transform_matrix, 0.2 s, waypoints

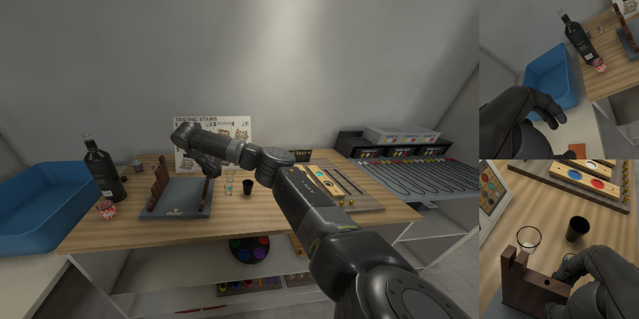R 607 -299 106, 37 3 -93, -58 -77 -25, 11, tips 16 32 124, 25 58 126, 6 59 125, -10 43 56, -22 42 51. L 403 301 307, 8 -3 -100, -96 26 -9, 36, tips 16 -21 124, 23 -72 125, 6 -72 126, -10 -40 66, -22 -39 60. Base. Head -37 29. Camera 90 -54 517, 67 -53 -51, -60 -80 3
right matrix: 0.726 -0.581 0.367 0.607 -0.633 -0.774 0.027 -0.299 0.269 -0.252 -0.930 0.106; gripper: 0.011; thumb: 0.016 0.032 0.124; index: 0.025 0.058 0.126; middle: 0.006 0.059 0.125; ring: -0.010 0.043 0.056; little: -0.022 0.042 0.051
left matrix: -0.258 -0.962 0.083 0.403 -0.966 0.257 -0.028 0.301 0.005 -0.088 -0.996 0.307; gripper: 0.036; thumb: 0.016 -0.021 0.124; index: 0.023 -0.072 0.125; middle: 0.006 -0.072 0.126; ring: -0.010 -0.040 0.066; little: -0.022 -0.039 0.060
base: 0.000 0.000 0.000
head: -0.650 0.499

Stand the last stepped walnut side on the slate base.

right matrix: 0.747 -0.591 0.304 0.614 -0.604 -0.795 -0.061 -0.292 0.278 -0.138 -0.951 0.106; gripper: 0.000; thumb: 0.019 0.050 0.118; index: 0.022 0.048 0.122; middle: 0.006 0.051 0.122; ring: -0.011 0.042 0.056; little: -0.021 0.041 0.052
left matrix: -0.258 -0.962 0.084 0.403 -0.966 0.257 -0.027 0.300 0.005 -0.088 -0.996 0.307; ring: -0.010 -0.040 0.065; little: -0.021 -0.039 0.060
